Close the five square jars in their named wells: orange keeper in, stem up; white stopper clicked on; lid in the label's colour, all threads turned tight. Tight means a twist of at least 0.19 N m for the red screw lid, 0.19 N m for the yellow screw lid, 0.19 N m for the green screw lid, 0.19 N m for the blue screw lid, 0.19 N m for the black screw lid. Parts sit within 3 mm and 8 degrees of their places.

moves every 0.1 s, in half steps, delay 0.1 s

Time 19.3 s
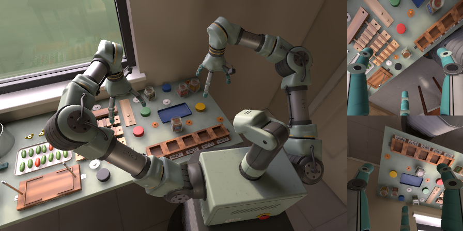C550 R545644427500600500401500487142t500418647i571541647m429541647e610602404 L453648395500600500599500513142t500582647i571459647m429459647e444592325

R502498498 L502496498
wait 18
L502498496
L498498492
L490498486500496500500
L483498478502494500500
L473498467502490500500
L465498459502490500500
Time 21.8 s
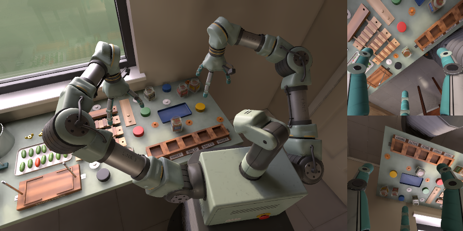C550 R545644427500600500401500487142t500418647i571541647m429541647e610602404 L450648392500600500599500516142t500582647i571459647m429459647e442593321

L459502451500486500500e477522459
L455506443500486500500e473530453
L452514437500484498500e469538447
L452520433500484496500e468546441
L454526431500484496500e466554441
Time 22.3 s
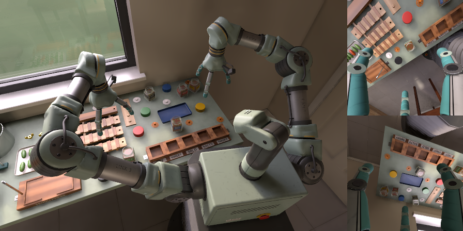C550 R545644427500600500401500487142t500418647i571541647m429541647e610602404 L440650380502600501596498527142t500582647i571459647m429459647e437600309

L458534431498484494500e465560443
L464542433498486494500e463568447
L470550439498488492500e463576453
R504498498 L477558445498490490500e463584461
L485562456496492490500e463590471
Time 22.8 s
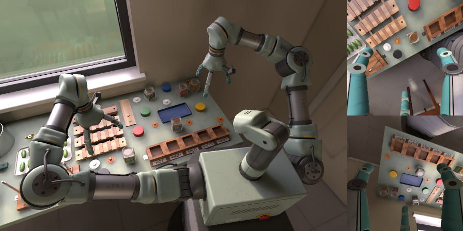C550 R545644427500600500401500487142t500418647i571541647m429541647e610602404 L431660366508600501593492537142t500582647i571459647m429459647e428616296

L493564466496494490500e464592483
L503564478496498492500e464594497
L512564488496502492500e468590509
L520560501496506494500e469588519
L526556511498508496500e471588533
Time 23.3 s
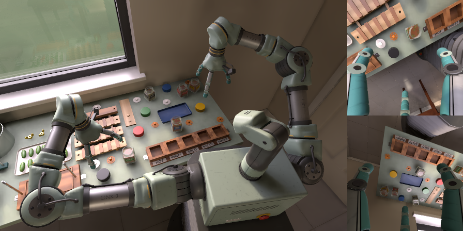C550 R546644427500600500401500487142t500418647i571541647m429541647e610602404 L432675362515599499591486538142t500582647i571459647m429459647e421636295

L530548519498510498500e475578541
L533538525500512502500e479568551
L535530529500512504500e482556558
L537522533500514506500e484548564
L537516535500514506500e488540566
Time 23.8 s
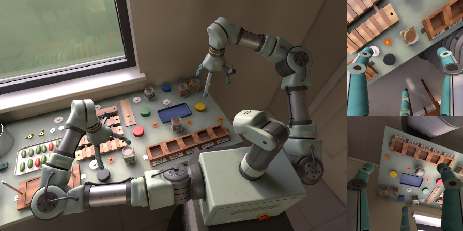C550 R546644427500600500401500487142t500418647i571541647m429541647e610602404 L439684368513599497595488529142t500582647i571459647m429459647e417651305

L537508535502514508500e492532566
L535504535504512510500e494524562
Re496500500 L533498533504512510500e496514560
L529494529504510510500e499508554
L527490525504510510500e503502550
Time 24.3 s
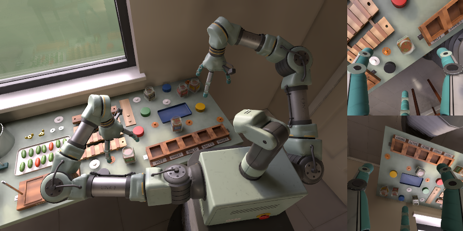C550 R546644427500600500401500487142t500418647i571541647m429541647e610602404 L445686375507600498598493521142t500582647i571459647m429459647e416656318

L523488521504508510500e503500544
L520490517502506510500e503496536
L516492512502504508500e501496528
L512492508
L508494504502502502500
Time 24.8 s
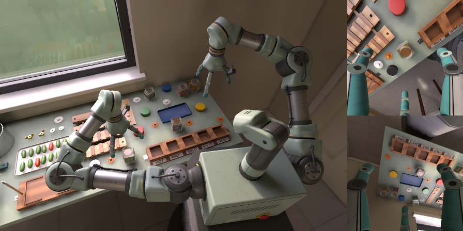C550 R546644427500600500401500487142t500418647i571541647m429541647e610602404 L449684379500600500599500517142t500582647i571459647m429459647e416655325

hold
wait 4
L504496496
L504494496
hold
hold
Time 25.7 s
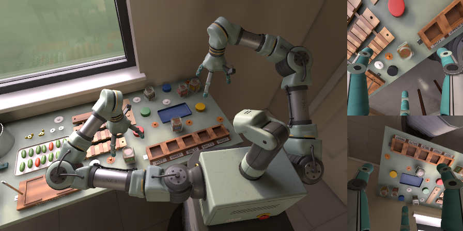C550 R546644427500600500401500487142t500418647i571541647m429541647e610602404 L449684379500600500599500516142t500582647i571459647m429459647e416655325

hold
L502514498500510500500t500495500i495503500m505503500
L502532498500522500500t500488500i489506500m511506500
L502552498500532500500t500488500i490506500m510506500
L502560498500538500500t500490500i491505500m509505500
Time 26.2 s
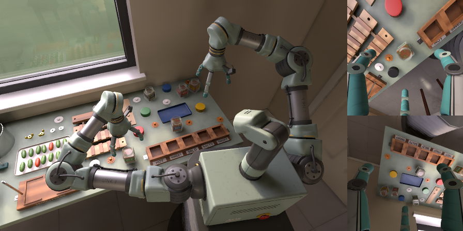C550 R546644427500600500401500487142t500418647i571541647m429541647e610602404 L449688379500600500600500506127t500572647i562464647m438464647e416656324

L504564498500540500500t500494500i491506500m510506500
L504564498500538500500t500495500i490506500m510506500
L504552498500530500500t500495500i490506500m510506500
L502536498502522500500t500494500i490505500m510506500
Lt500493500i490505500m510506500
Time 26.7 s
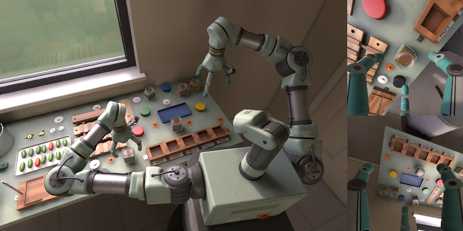C550 R546644427500600500401500487142t500418647i571541647m429541647e610602404 L449701379500600500598500480100t500563647i549472647m452472647e416658320

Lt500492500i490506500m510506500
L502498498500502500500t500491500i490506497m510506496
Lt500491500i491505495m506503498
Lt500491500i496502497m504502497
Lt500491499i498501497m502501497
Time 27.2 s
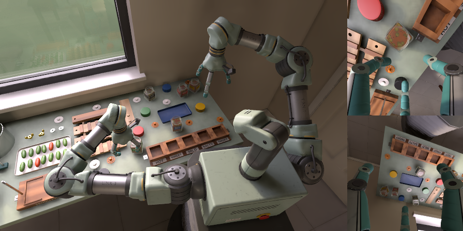C550 R546644427500600500401500487142t500418647i571541647m429541647e610602404 L449702379500600500597500478072t500550647i535480643m464479644e416658319

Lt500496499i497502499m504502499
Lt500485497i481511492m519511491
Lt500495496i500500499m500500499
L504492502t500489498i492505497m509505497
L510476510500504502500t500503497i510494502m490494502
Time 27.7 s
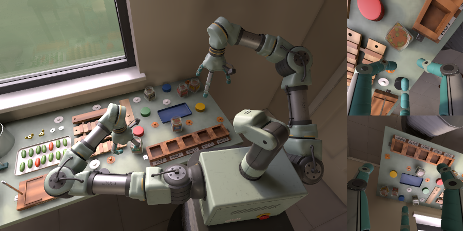C550 R546644427500600500401500487142t500418647i571541647m429541647e610602404 L449702379500600500597500478051t500537643i527484640m472484640e416658319

L519466529500510502500
L535472555500520502500t500504498
L542492573500526500500i504498501
L536514563500524500500
L525526539500516500500
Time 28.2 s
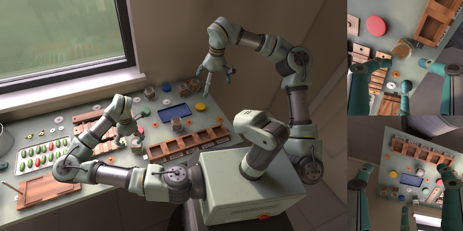C550 R546644427500600500401500487142t500418647i571541647m429541647e610602404 L455699391500600500594500465063t500539641i534480641m466480641e417660335

L514520516
hold
L502500498
hold
hold
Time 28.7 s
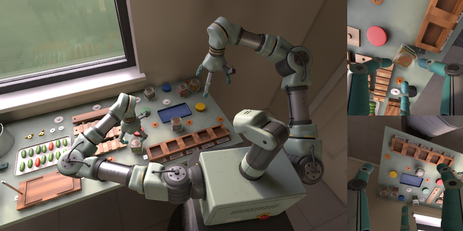C550 R545644427500600500401500487142t500418647i571541647m429541647e610602404 L456702393500600500592500462063t500539641i534480641m466480641e418661338

L504514500
L504532502t500498498i496502495m504503495
L504546500t500495494i495503494m505503494
L502548500t500495494
L502540498i496502495m504502495
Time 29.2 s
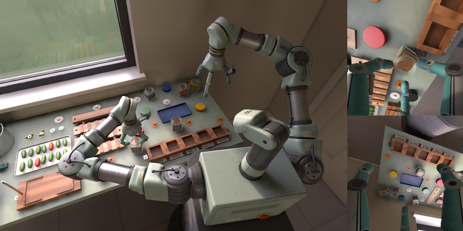C550 R546644427500600500401500487142t500418647i571541647m429541647e610602404 L457709393500600500592500462053t500535636i530483636m470483636e418664337

L502530498i496502496m504502497
L502516498t500499499m504502498
Lt500498498i501500500m504502499
Lt500497498m505503500
Lt500496501i493504497m507504497
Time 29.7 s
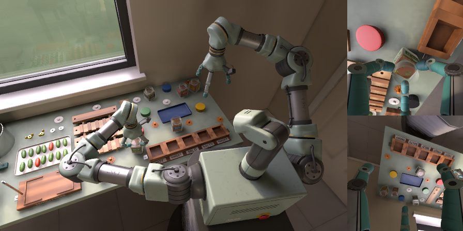C550 R546644427500600500401500487142t500418647i571541647m429541647e610602404 L457713393500600500592500462048t500534634i528484633m474485633e418665336

Lt500490499i485508493m513507493
Lt500485496i480511488m518511488
Lt500485495
R504498498500498500500t500504500i497498500m503498500 L500496498i482511489m516509489
R518498498500490500500t500512500i490494500m510494500 L500478498m516508490
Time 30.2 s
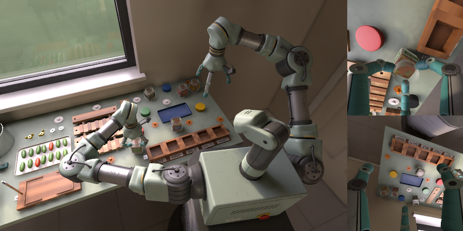C550 R546644427500600500401500486142t500420647i569540647m431540647e610602404 L457713393501600499592499462045t500534636i526485632m476487632e418665336

R534498501500480500500i490494500m510494500 L502454498502502502500t500484494i483511490
R552498503500472500500t500510499i491495499m509495499 L512424500502512502500
R562496504500468500500t500507499i491495499m509495499 L526410503502524502500
R556496501500472502500t500506500i490495500m510495500 L554426505500538500500
R540498501500478502500t500505500i489494500m511494500 L580456508500546500500
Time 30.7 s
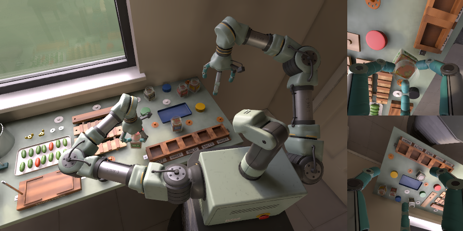C550 R556644428500600500406500467109t500435646i553531647m447531647e620601404 L462699394500600500585500448044t500533637i526485632m476487632e419661341

R520498499t500506500i489494500m511494500 L596482511500550500500
R508498498500494500500t500507500i490494500m510494500 L600494513500552500500t500484492i483511490m515508492
Rt500508500i490494500m510494500 L602496513500552500500
Rt500508501i490494496m510494496 L604494513500552500500
Rt500509500 L606494513500550500500
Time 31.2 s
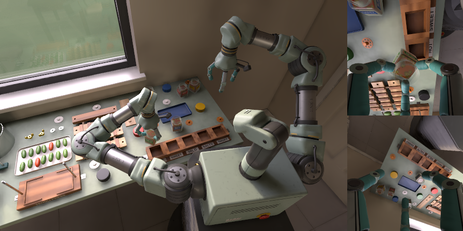C550 R557644428500600500407500463078t500446647i537522645m463522645e622602404 L484698397500600500559500419044t500533637i526485632m476487632e426660360

R504498498t500509500 L606494513500550500500
Rt500509499i498499498m502499498 L606494513500552500500
Rt500505499i495497498m505497498 L604496511500552500500t500483491i484512490m515507492
Rt500517497i479488491m521488491 L604494511500552500500e574498586
Rt500505495i500500499m500500499 L604496511500550500500e578502582
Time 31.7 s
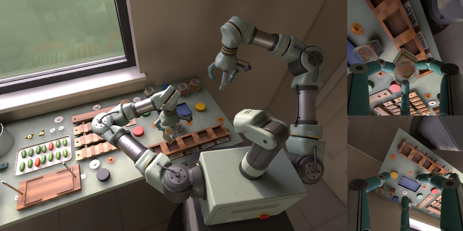C550 R557644428500600500407500463047t500462645i525514639m475514639e622602404 L506698400499600500523500403044t500533637i526485632m476487632e440659381

Rt500512497i491495497m509495497 L604494513500550498500
Rt500496498i511506504m489506504 L600498513500550500500
Rt500497499i508504502m492504502 L580508508500542500500
L556522503500530500500
L530520501500516498500
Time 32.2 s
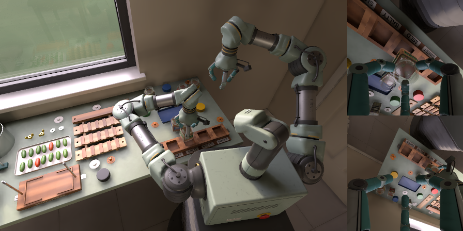C550 R558644428500600500407499463060t500461642i533519641m467519641e622602404 L523700403499600500494500400044t500533637i526485632m476487632e457658394

hold
hold
Lt500483490m514507494
hold
hold
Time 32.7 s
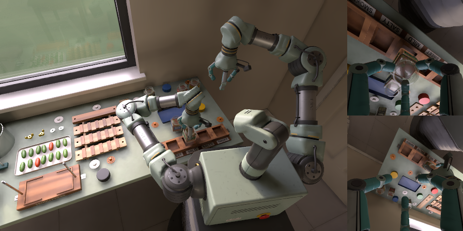C550 R558644428500600500407500463062t500461641i534519641m466519641e622602404 L525702403500600500491500400044t500533637i526485632m476487632e458659395

hold
Li484513491m515507493
hold
R502496494
hold
hold
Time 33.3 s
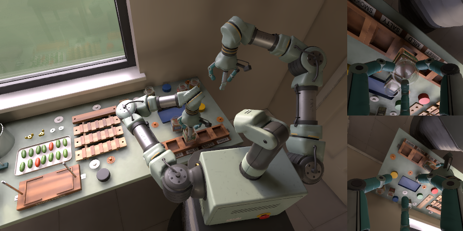C550 R558644428500600500407499463062t500461641i534519641m466519641e622601403 L525702403500600500491500400044t500533637i527485633m477486632e457659395

hold
hold
L500510496496502498500t500482489m513508493
L498524496492502496500
L498534496492502496500
L498536496
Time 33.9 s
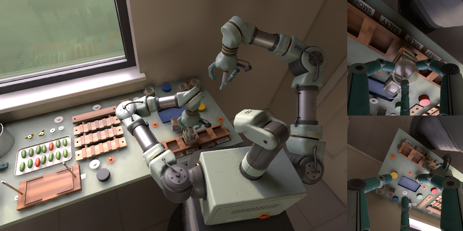C550 R558644428500600500407499463062t500461641i534519641m466519641e622601403 L524704403502600497490497401044t500533637i527485633m477486632e456663394

L500532496e500532496
L500528498
hold
R502498498 L502504498t500482489m513507494
L502498498500500500500
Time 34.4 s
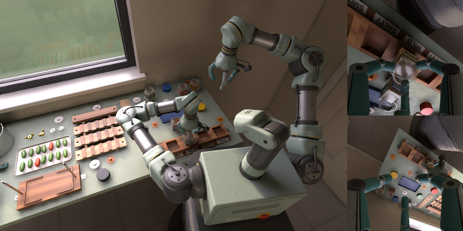C550 R558644428500600499407499463062t500461641i534519641m466519641e622601403 L524711402502600496490496401044t500533636i527486633m477487632e456668393

hold
hold
L502494498t500486492i488510494m510506496
L500492498t500495498i495504498m504502499
L502486498t500501501i501500500m499500500
L500480498t500502503i502499500m498499500
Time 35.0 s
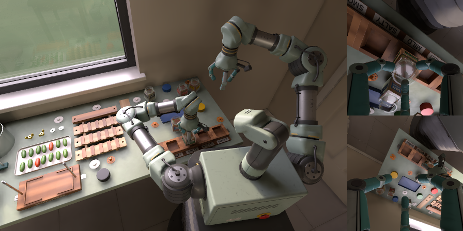C550 R558644428500600500407500463062t500461641i534519641m466519641e622601403 L524711402502600496490496401045t500534637i527485633m476486633e456667393

L502466498t500503503i503498502m498498499
L500452500500498500500t500505505i503498504m497498500
L498432504500488502500t500505504i506496508m492495508
L494420510500476502500t500500499i502498503m495497505
L485436526500460502500t500500499i503498504m494496507
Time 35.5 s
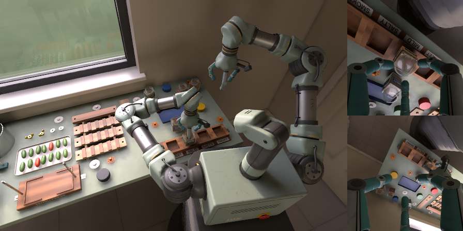C550 R558644428500600500407500463062t500461641i534519641m466519641e622601403 L524701403502600496493496400059t500540642i533482639m470483637e456659394

L475462541502448504500e488484494
L467490555502442504500
L462502561502440504500
L460508563502440504500
L462508563504438504500i499500500
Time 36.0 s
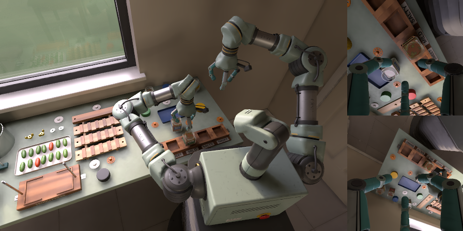C550 R558644428500600500407499463062t500461641i534519641m466519641e622601404 L517696414501600497533497406063t500539641i535480641m466480641e454657392

L462510563504438502500
L464512559504440502500
L471522547502452502500
L481528532502464502500e500514500
L492524516502480502500
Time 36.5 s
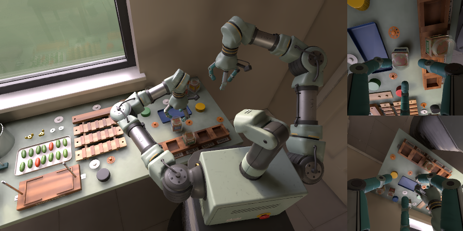C550 R558644428500600500407500463062t500461641i534519641m466519641e622601403 L510699427500600499569499428063t500539641i534480641m466480641e452659391

hold
hold
hold
L502514498
L500532500502500498500t500498499i496502495m504502495
